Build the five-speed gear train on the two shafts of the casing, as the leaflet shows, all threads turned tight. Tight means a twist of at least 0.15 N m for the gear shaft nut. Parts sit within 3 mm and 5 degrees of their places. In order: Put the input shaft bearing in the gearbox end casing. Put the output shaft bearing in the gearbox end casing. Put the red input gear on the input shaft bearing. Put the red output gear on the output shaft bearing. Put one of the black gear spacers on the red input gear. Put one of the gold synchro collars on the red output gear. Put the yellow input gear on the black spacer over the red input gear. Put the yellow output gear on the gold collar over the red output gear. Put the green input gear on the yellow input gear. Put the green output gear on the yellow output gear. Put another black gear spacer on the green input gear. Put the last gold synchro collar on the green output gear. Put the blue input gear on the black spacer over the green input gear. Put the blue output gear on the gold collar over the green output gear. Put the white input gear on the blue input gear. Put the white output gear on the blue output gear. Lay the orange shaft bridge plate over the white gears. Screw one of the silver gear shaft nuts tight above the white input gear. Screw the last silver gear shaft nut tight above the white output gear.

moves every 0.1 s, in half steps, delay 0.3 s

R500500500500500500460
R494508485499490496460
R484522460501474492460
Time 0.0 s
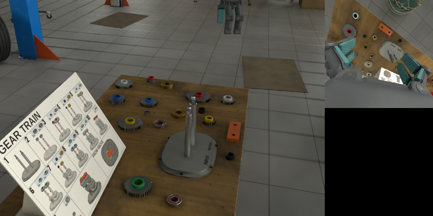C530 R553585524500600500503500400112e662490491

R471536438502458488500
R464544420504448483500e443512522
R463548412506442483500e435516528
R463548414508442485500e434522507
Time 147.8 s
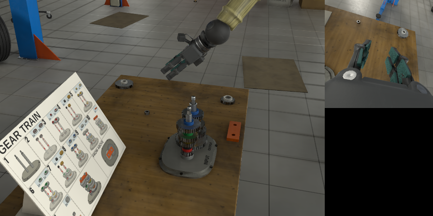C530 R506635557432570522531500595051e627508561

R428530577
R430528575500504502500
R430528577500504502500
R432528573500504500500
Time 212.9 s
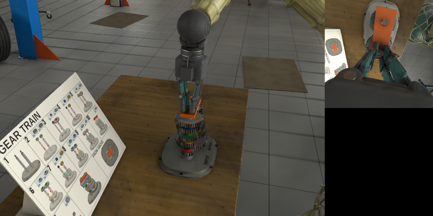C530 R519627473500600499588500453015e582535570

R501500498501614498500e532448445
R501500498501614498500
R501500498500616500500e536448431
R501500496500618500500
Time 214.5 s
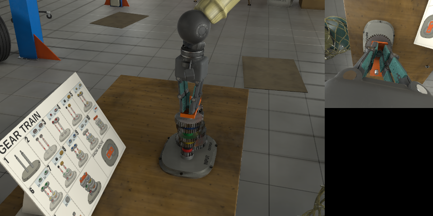C530 R519627473500600500410500544017e609501514

hold
hold
hold
hold
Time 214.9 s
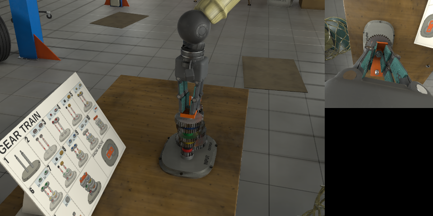C530 R519627473500600501411500545031e609501513

R498484501
R497456503e515490516
R484450515500486500500
R458470535500464500500
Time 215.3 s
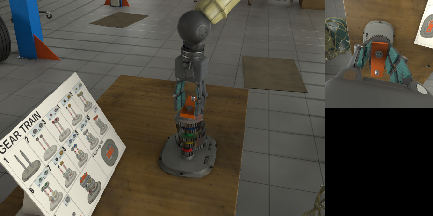C530 R519627472500600500411500545050e609501513

R438500552500448500500
R426516559500442500500
R428522561500440500500e434550580
R430526560500440500500e436556579
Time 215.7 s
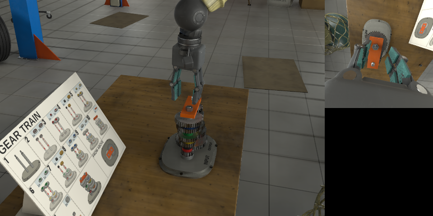C530 R515619476500600500406499534050e609501520

R426530561501440502500e440560572
R426532559501440502500e444560564
R428532559501440502500e445562560
R431534556501440502500e449564554
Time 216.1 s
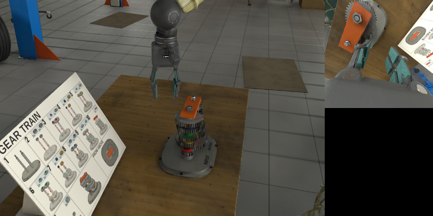C530 R500623489501600500400501490050e595511537

R431538558501440502500e450570550
R431540558501440502500e453570545
R431540556501440502500e456572540
R432542553501440502500e456574534
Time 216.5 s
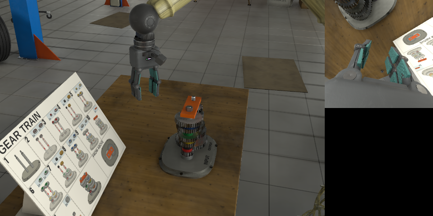C530 R484630502500600500415500447050e583525550

R433546555501440502500e458576529
R433546555501440502500e459578524
R435548555501440502500
R434548553501440502500
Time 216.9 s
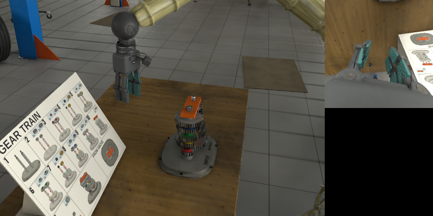C530 R469639514501600500446500416050e572541559

R434550553501440502500
R434548551501440502500
R439544547501444504500
R449538540501452504500
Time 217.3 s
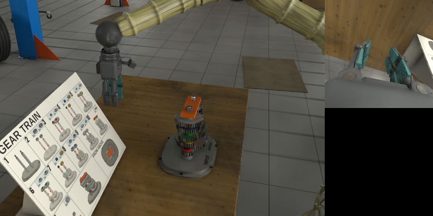C530 R454650526501600500489500401050e563559563

R466524527501468502500
R484508509501484502500
hold
hold
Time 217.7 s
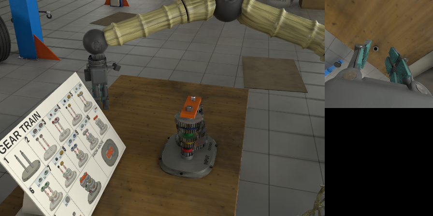C530 R441660537501600500530499405050e556576561

hold
hold
hold
hold
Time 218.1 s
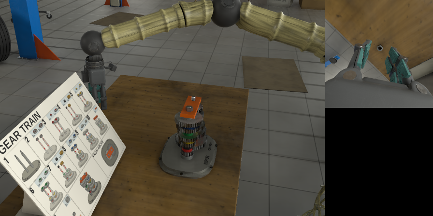C530 R439661538500600500537500407050e555579560

hold
R499500498
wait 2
R499502498500510500490e499506502
R499508498500520500500
R499512498500526500500
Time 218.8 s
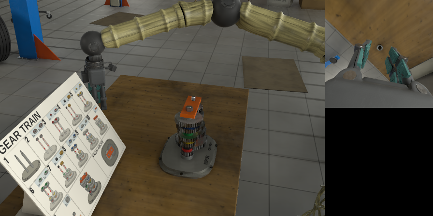C530 R439661538500600500536500407050e555579560

R501512496500528500500
R501510496500530500500
R499510496500530500500
R499512498500528500500
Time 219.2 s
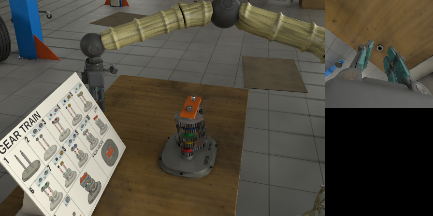C530 R439663538500600500522500402040e555580560

R499514498500528500500
R499514498500526500500
R501518498500520500500
R501530498500512500500
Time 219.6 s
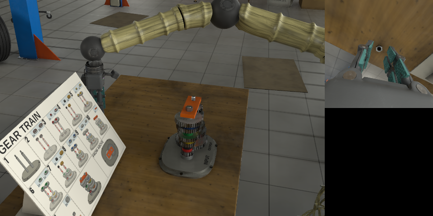C530 R439666537500600500500500400040e554580559

R499536498e494524502
R500524500
R500508500
hold
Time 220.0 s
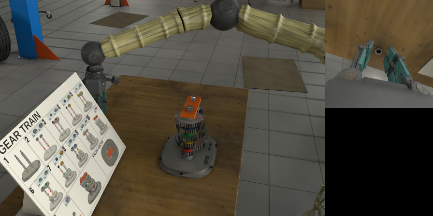C530 R439671537500600500487500401040e554581558

hold
R500500500500500500467
hold
hold
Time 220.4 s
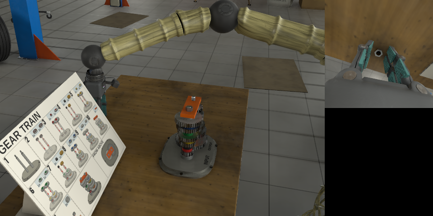C530 R439673537500600500488500401040e553584558

hold
hold
hold
R502494499
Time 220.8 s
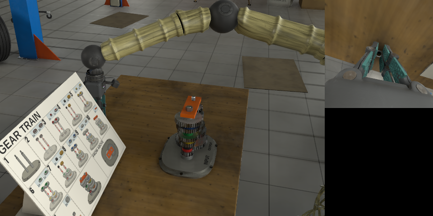C530 R439673537500600500488500401015e553584558

R502468499
R507440496500496500500
R526428488500470500500
R546432478500442500500
R561442472500424500500e535440548
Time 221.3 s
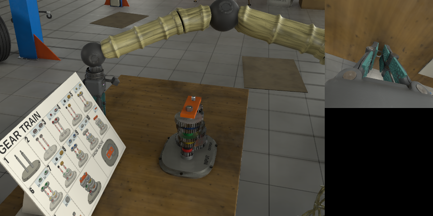C530 R439669537500600500488500401015e554582558

R569450465500414500500e539446553
R573454464500410500500e540450551
R573454464501412498500e538458545
R573454464501412498500e536466544
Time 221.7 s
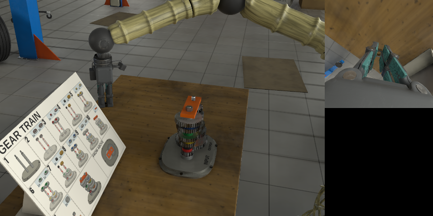C530 R449655532499600500532500405015e560569565

R573454464499410498500e538470545
R573454466499408498500e536476544
R573456466500408500500e533480540
R575456463500410500500e532482539
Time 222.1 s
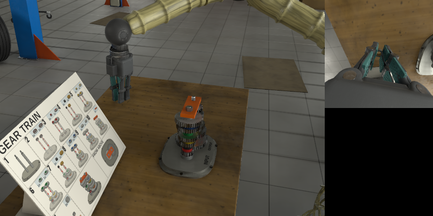C530 R465646524499600500583501445015e568559575

R575454463499412498500e529486535
R579450462499412498500e530486533
R586450458499414498500e530486531
R589454455502414499500e527488528
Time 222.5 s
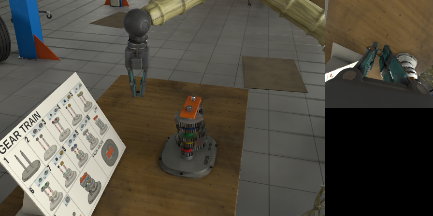C530 R481636517499600500600501508015e576554584

R587456456502412499500e524492526
R583466457499410498500e519498522
R576474461499410498500e512504519
R572480460499410498500e507508517
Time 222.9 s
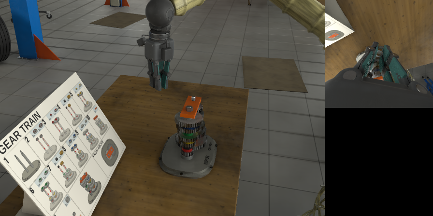C530 R499626508499600501574501567015e583550591

R568486461499410498500e502514514
R560494464500410500500e497518511
R554502465500412500500e492520507
R547508469499422498500e488520503
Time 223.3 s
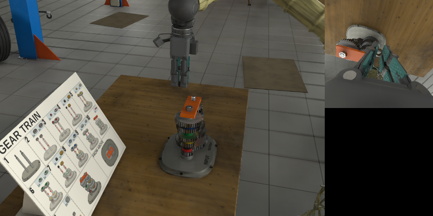C530 R515620500499600500517500599015e587550596

R534510475499438498500e490518503
R517506487500466500500e494512500
R507502496500488500500
hold
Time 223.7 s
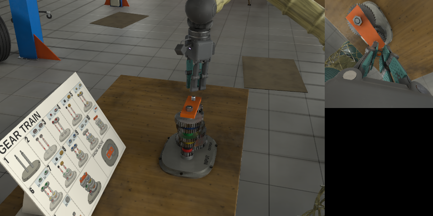C530 R526621493500600500457500590015e586554598

hold
R482508489
R469516480
R476514482
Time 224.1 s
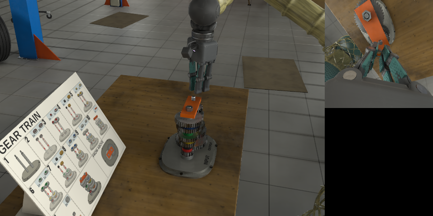C530 R528621492500600500448500586015e585555598

hold
hold
hold
R499506498
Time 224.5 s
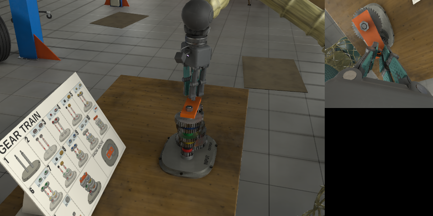C530 R523624489500600500448500586015e582556594

R499512498
R500514500
R500512500
R500508500
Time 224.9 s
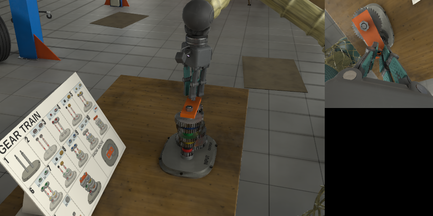C530 R524624489500600500448500586015e582556594

hold
hold
R500508500500546500500e501492496
R499508498499590498500e507476490
R499506498499608498500e510466485
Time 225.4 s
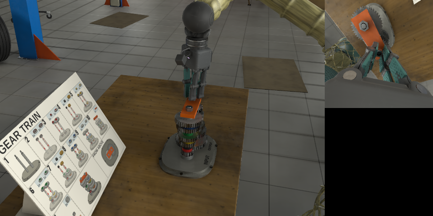C530 R524626489500600500448500586015e582556594

R499506498499610498500
R499506498499610498500e515460481
R499506498501610498500
R499506498499610498500e514458477
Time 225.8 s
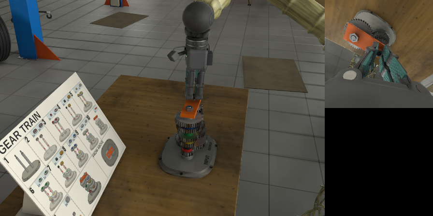C530 R524626489500600500509500600015e583552593

R499506498500612500500
R499506498500612500500e517456472
R499506498499614498500
R499504496499614498500e520450463
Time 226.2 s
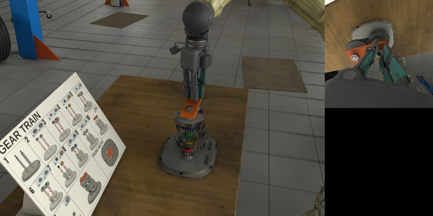C530 R524626489500600500578500562015e587542588

R499504496499616498500
R499504496499616498500e524446453
R499504496499618498500
R499504496499620498500e526444440
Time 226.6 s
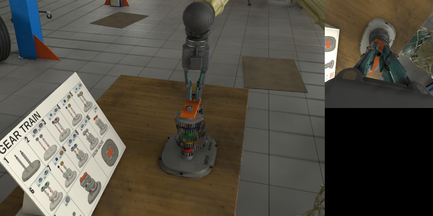C530 R524626490500600500599500483015e591532582

R499504496499620498500
R499504496499620498500e531446428
R498504494499622498500e531446420
R498504494500622500500e531448414
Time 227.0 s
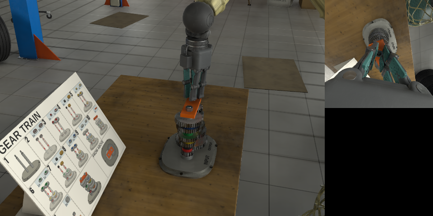C530 R524626490500600499551500414015e597520571

R498504494500622500500
R498504494499622498500e533458401
R498504494499620498500
R498504494500620500500e531468393
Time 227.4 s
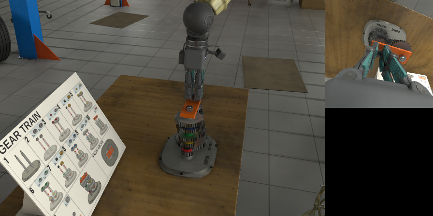C530 R524626490500600500463500407015e605508555

R498504494500622500500
R498504494500622500500e529482387
R498504494500620500500
R498504494499620498500
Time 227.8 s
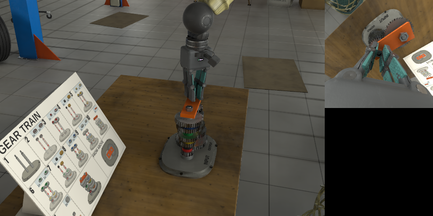C530 R524626490500600500404500470015e612500534

R498504494499622498500e521502381
R498504494500614500500
R498504494500572500500
R498504494500526500500
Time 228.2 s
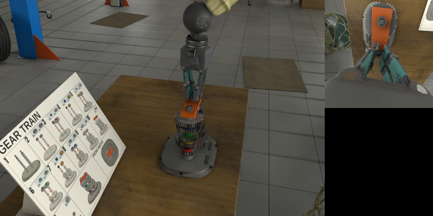C530 R524626490500600499417501556015e618497510

hold
hold
R498504494500500500514
hold
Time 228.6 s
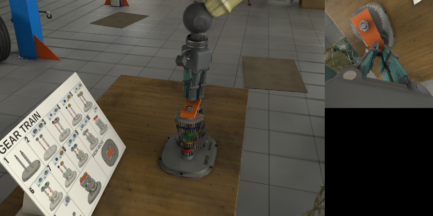C530 R524626490500600500448500586015e621498495

hold
hold
R502498499500474500500e496496530
R500498500500428500500
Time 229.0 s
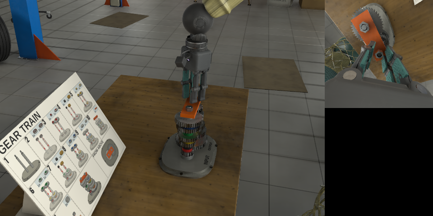C530 R524626489500600500448500585029e621498494

R501500502500396500500e480492602
R501498502501384502500
R500498500501384502500e472504612
R499498498500384500500
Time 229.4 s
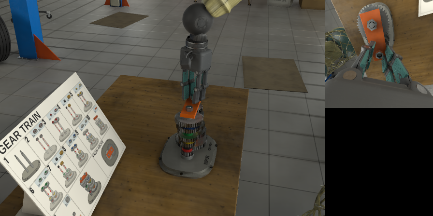C530 R524626489500600500422500563029e620497501

R500500500500384500500
R501500502500384500500e468526605
R502500499500386500500
R500500500500384500500e465538602
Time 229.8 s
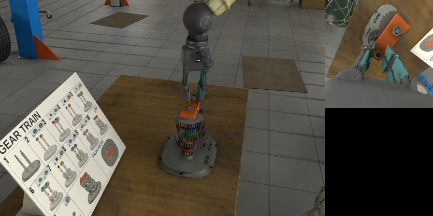C530 R524626489500600500402500480029e614498525

R500500500500386500500
R500500500500386500500e464548590
R500500500500384500500
R500500500500384500500e467554579
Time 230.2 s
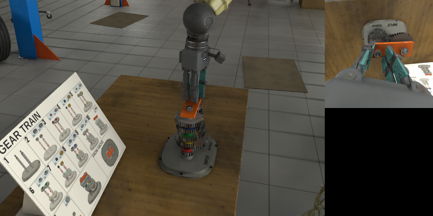C530 R524626489500600500452500412029e607504547

R500500500501384502500
R500500500501384502500e467558566
R502500499500384500500
R500502500500384500500e470560555
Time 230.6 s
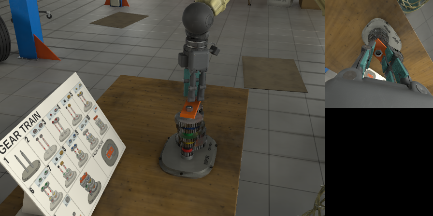C530 R524626489500600500536500407029e600515565

R499502498500384500500
R499500498500386500500e474554541
R502500499500388500500
R502500499500388500500e477552534
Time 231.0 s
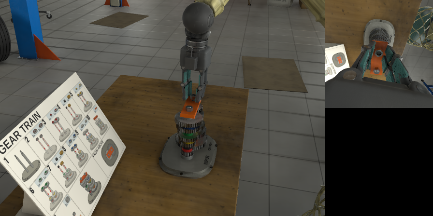C530 R524626489500600500595500467029e594527578

R500500500501388502500
R500502500501390502500e481548527
R502500499500404500500
R500500500500444500500
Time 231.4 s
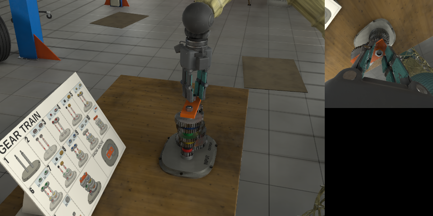C530 R524626489500600500587500549029e588538586

hold
hold
hold
R500500500500500500478
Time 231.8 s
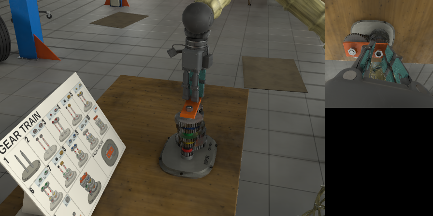C530 R523626489500600500548500588029e585546590

hold
hold
hold
R499500498500514500500
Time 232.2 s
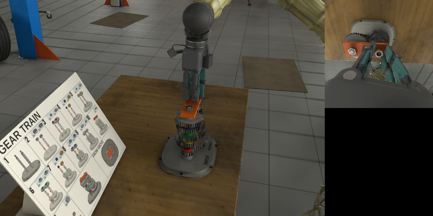C530 R524626489500600500548500588019e585546590

R499500498500556500500e506482492
R499500498499594498500
R499500498499610498500e518456476
R499500498500610500500
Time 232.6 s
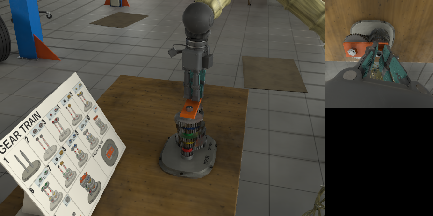C530 R524626489500600500556500583015e585545590

R499500498500612500500e522452469
R499500496499612498500
R499500496499614498500e524448460
R499500496500616500500
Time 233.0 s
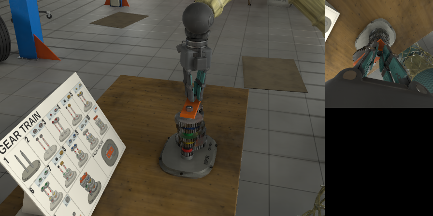C530 R524626489500600500598500518015e589537585

R499500496500616500500e527444450
R499500496499614498500
R499500496499616498500e529446437
R499500496500618500500
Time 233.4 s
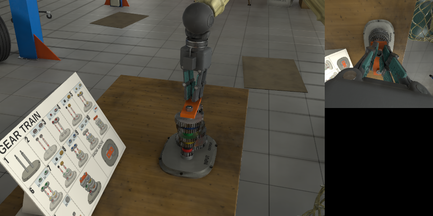C530 R524626490500600500578500437015e595525576

R498500494500618500500e532446424
R498500494499618498500
R498500494499616498500e532452411
R498500494500616500500
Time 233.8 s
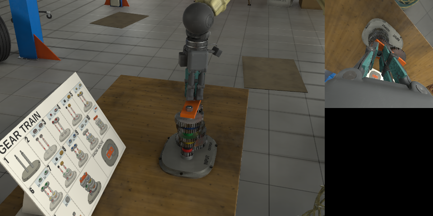C530 R524626490500600500502500400015e601514564

R498500494500616500500e533462401
R498502494500616500500
R498502494500616500500e530474395
R498502494500618500500
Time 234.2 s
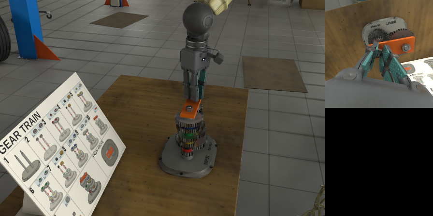C530 R524626490500600500425500434015e608503545

R498502494499616498500e526488390
R498502494499618498500e526494388
R498502494500616500500
R498502494502612499500e522508389
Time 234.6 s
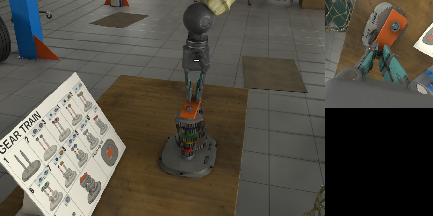C530 R524626490500600500401500515015e615498523

R498502494502574499500
R498502494500528500500
hold
hold
